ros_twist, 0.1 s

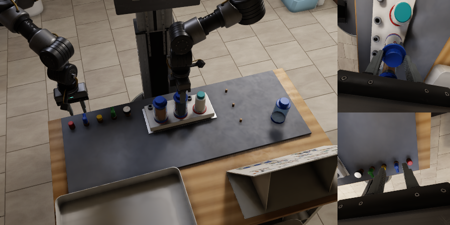R 496 -369 189, 0 0 -100, 10 -100 0, 38. L 478 28 172, 0 0 -100, 100 8 0, 47. Base. Camera 1305 -131 1200, -59 8 -81, 16 99 -3

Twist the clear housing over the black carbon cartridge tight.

right_twist: {linear: {x: 0.000, y: 0.000, z: 0.000}, angular: {x: 0.00, y: 0.00, z: 0.00}}
right_gripper: {position: 0.038}
left_twist: {linear: {x: 0.000, y: 0.000, z: 0.000}, angular: {x: 0.01, y: 0.00, z: 1.90}}
left_gripper: {position: 0.047}
cmd_vel: {linear: {x: 0.000, y: 0.000}, angular: {z: 0.00}}
